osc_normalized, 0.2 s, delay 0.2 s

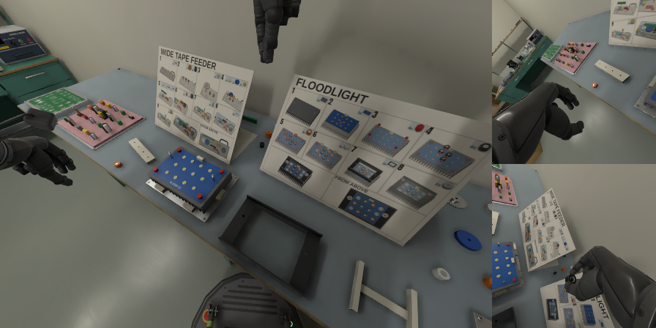R 471 -1 363, 0 0 -100, 97 25 0, 8, tips 16 29 124, 16 60 126, 6 45 63, -10 43 56, -22 41 51. L 346 451 142, 1 2 -100, -77 -64 -2, 32, tips 15 -23 124, 23 -70 126, 6 -70 125, -10 -40 66, -22 -40 59. Base. Head 4 42. Camera 148 8 452, 64 5 -77, 7 -100 -1

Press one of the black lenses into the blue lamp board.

[0.002, 0.297, -0.003, 0.003, -0.004, 0.048, 1.00, -0.010, 0.000, 0.001, 0.000, 0.000, 0.000, 0.000, 0.000, 0.000, 0.000, 0.000, 0.000, 0.000, 0.000, 0.000, 0.000, 0.000, 0.000, 0.000, 0.000, 0.000, 0.34, 0.000, 0.000, 0.000, 0.000, 0.000, 0.000, 0.000, 0.000, 0.000, 0.000, 0.000, 0.000, 0.000, 0.000, 0.000, 0.000, 0.000, 0.000, 0.000, 0.000]
